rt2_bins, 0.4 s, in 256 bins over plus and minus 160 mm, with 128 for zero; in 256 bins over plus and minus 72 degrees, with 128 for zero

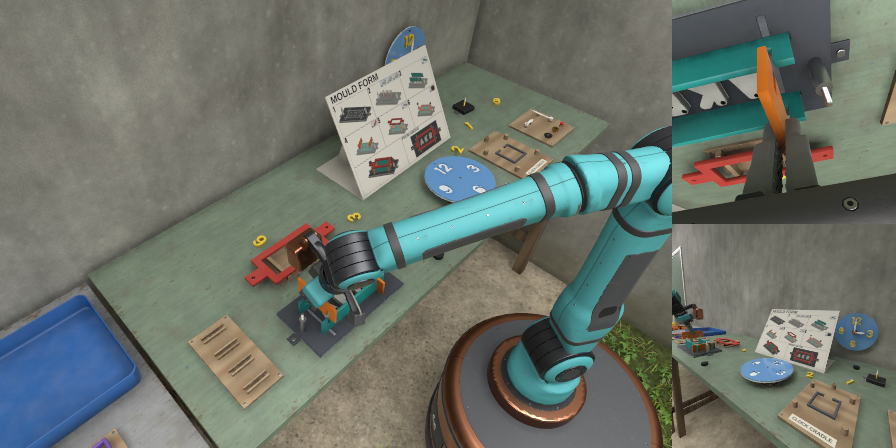R 453 471 95, 43 1 -90, -2 100 0, 5. Camera 16 838 910, 50 -48 -72, -68 -73 1

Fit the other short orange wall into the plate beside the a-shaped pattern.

0 128 128 126 128 128 128 255
